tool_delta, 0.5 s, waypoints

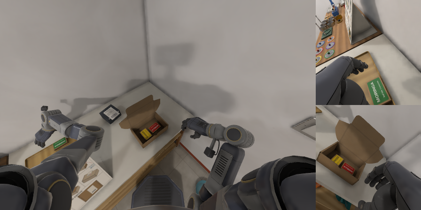R 160 521 243, -11 99 13, -66 -17 73, 39, tips 15 20 125, 21 73 126, 4 74 126, -13 74 122, -27 76 109. L -687 662 284, -17 96 20, 75 0 66, 96, tips 15 12 123, 21 -106 124, 4 -106 125, -13 -106 122, -28 -103 103. Base. Camera 775, 0 77 64, 100 0 0

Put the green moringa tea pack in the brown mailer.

R500500500500500500499t500500500i500500500r500500500l500500500 L504477503500500500500t500500501i500499499m500499500r500500500l500499499 B500500500
